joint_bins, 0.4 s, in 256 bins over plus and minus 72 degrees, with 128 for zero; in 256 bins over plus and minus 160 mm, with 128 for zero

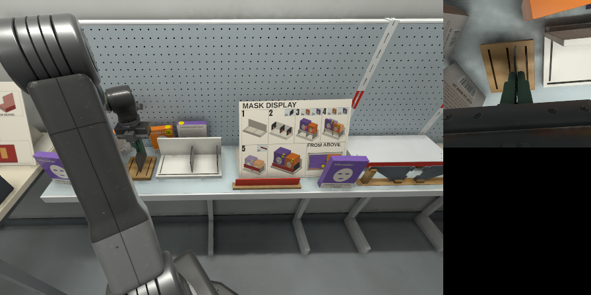R joints 9 40 81 0 59 26, 568 -143 96, 0 1 -100, -58 -82 0, 2. Torso joints 385. Base. Head -36 42. Camera -101 -49 653, 60 -43 -67, -59 -81 0

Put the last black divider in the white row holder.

140 126 132 128 126 116 0 128 128 128 128 128 128
